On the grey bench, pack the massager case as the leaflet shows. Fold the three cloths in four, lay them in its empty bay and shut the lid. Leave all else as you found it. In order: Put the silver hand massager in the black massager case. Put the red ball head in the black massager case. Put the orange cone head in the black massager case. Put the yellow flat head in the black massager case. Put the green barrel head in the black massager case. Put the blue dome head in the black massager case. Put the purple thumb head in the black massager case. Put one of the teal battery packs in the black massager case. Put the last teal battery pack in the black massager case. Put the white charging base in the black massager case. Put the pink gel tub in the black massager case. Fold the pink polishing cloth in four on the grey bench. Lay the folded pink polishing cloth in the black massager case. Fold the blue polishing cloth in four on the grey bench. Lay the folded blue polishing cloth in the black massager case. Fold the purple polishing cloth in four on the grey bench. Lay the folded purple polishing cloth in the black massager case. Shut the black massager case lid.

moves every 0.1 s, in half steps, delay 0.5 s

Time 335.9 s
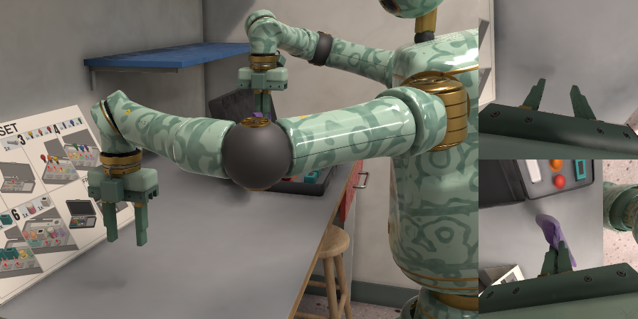C516 R515561561499600500595500469004e560521619 L450593458500600500595500468047e505542412

R524498571502500500500
R524498569502500502500
R522498569
R522500571500500502500
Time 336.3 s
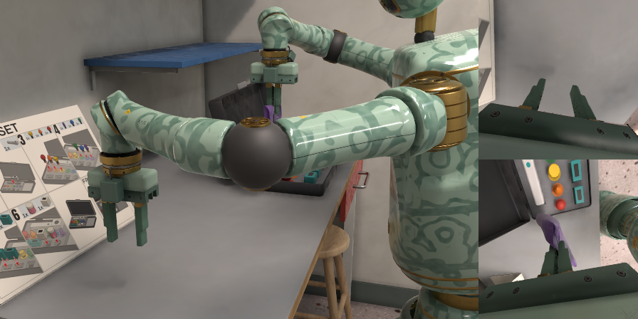C516 R523560576500600500595500469004e572521629 L450593458500600500595500468047e505542412

R521500573501500504500
R520500571503500504500
R520498569
R520498569502500502500
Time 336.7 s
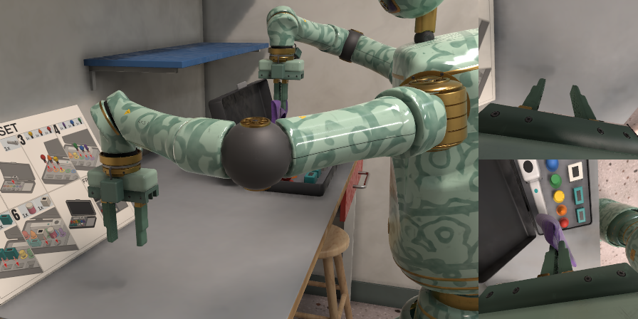C516 R528560591499600500595501469004e585521635 L450593458500600500595500468047e505542412

R520498571
R520498571503500504500
R518500572
R518502572503500504500
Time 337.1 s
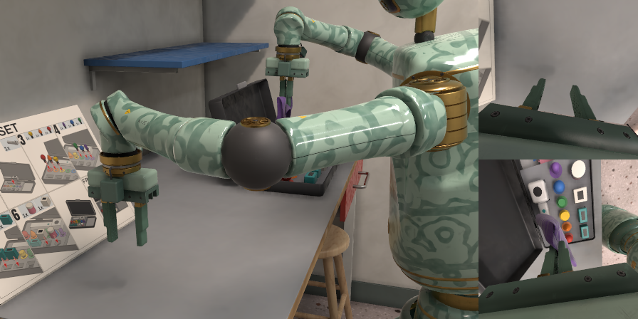C516 R532560607496600501595504469004e598523639 L450593458500600500595500468047e505542412

R517502574
R515502575501500504500
R513504573503500505500
R513506573
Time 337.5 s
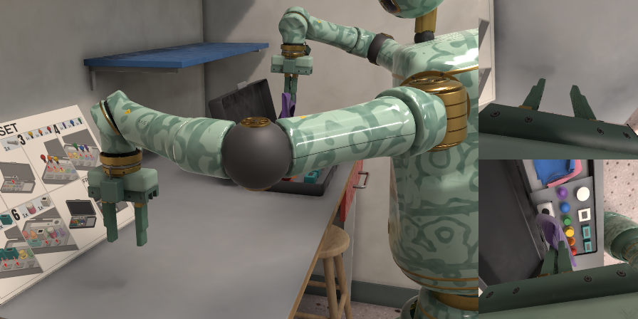C516 R536560623494600502595506469004e607525640 L450593458500600500595500468047e505542412

R510506571503502504500
R508508570501500504500
R505514568503500505500
R501522567504500507500
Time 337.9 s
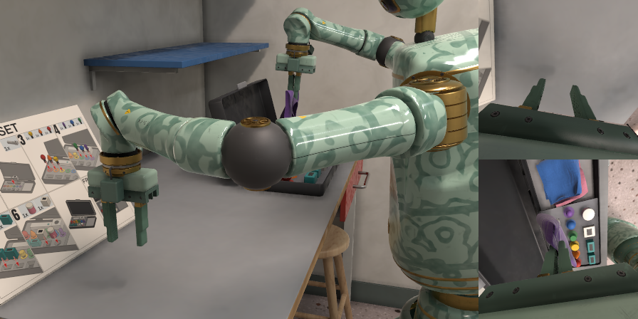C516 R539560639491600502595509469004e614527641 L450593458500600500595500468047e505542412

R496530564504500507500
R495534558503500505500
R497524535503500504500
hold
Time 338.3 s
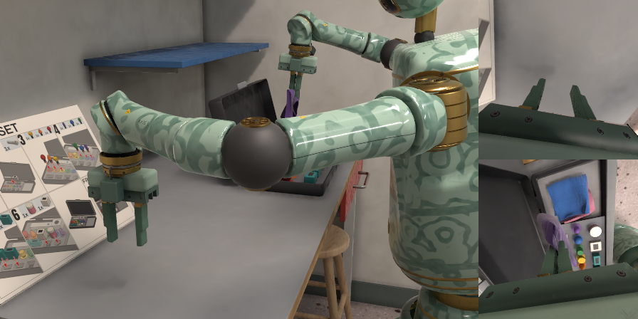C516 R541562655489599503594512469004e616529641 L450593458500600500595500468047e505542412

R500498500
hold
hold
hold
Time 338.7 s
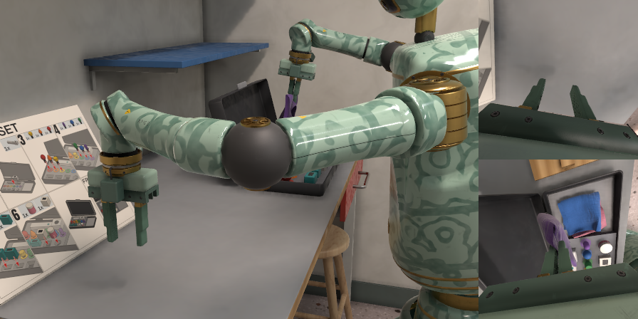C516 R541569668484599505594516469004e616531641 L450593458500600500595500468047e505542412

hold
R490514502500500502500
R480528504
R480534504500500502500
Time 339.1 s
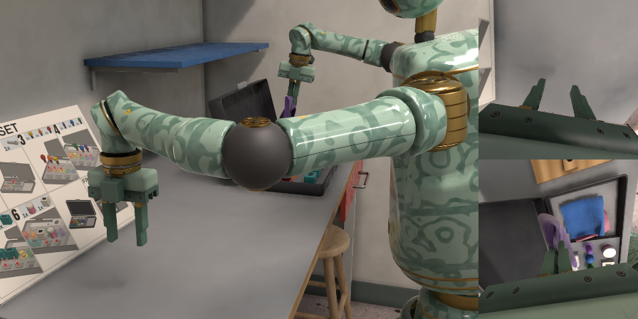C516 R540570669484599505594517469004e616531641 L450593458500600500595500468047e505542412

R488532502
R500532500501500504500
R508530498501500506500
R515528495503500505500
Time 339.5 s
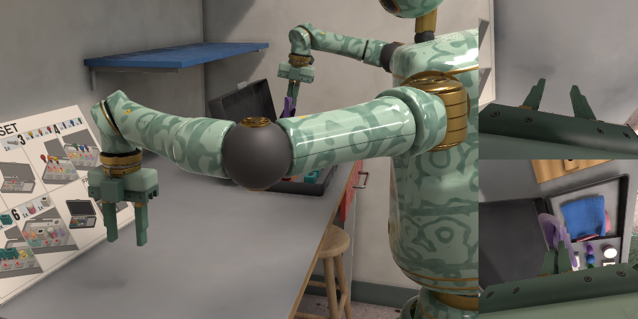C516 R539572669483598506594518469004e614531641 L450593458500600500595500468047e505542412

R521528492503500505500
R527522491501500506500
R533516489501500506500
R533512489501500506500
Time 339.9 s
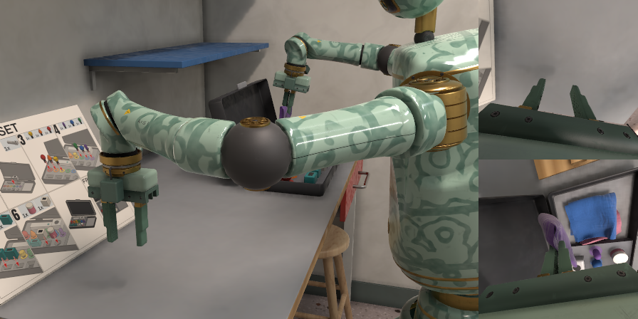C516 R537579669481598506593520470004e616533641 L450593458500600500595500468047e505542412

R533514489501500504500
R533516489501500504500
R531518490501500506500
R531518490502500508500
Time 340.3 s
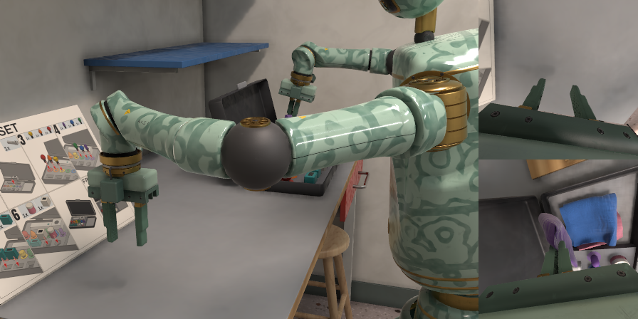C516 R542585668477597508592524470004e624535640 L450593458500600500595500468047e505542412

R529520490501500506500
R527520491501500506500
R525522491502500508500
R525524491502500508500
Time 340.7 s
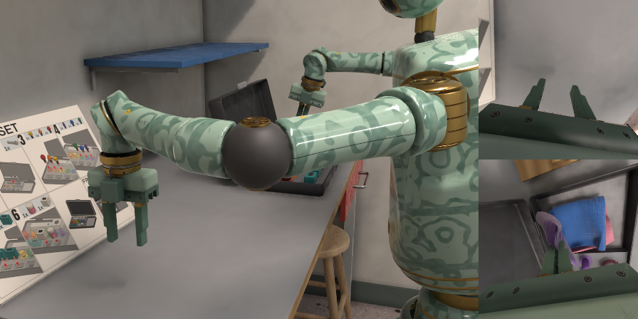C516 R548588666474596509591528470004e633536638 L450593458500600500595500468047e505542412

R525526493502500508500
R523526493504500509500
R519524494504500509500
R511516496
